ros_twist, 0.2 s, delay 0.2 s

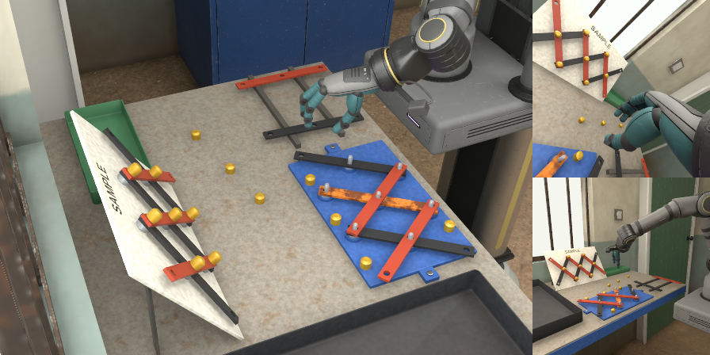R 459 254 154, 24 -18 -95, 85 -44 30, 33, tips 13 17 105, 20 62 106, 6 62 105. Base. Camera 907 1035 830, -31 -68 -66, -92 40 2

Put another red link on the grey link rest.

twist: {linear: {x: -0.110, y: 0.045, z: -0.038}, angular: {x: 0.12, y: 0.23, z: -0.66}}
gripper: {position: 0.033}
thumb: {thumb_x: 0.000, thumb_y: 0.000, thumb_z: 0.000}
index: {index_x: 0.000, index_y: 0.000, index_z: 0.000}
middle: {middle_x: 0.000, middle_y: 0.000, middle_z: 0.000}
cmd_vel: {linear: {x: 0.000, y: 0.000}, angular: {z: 0.00}}
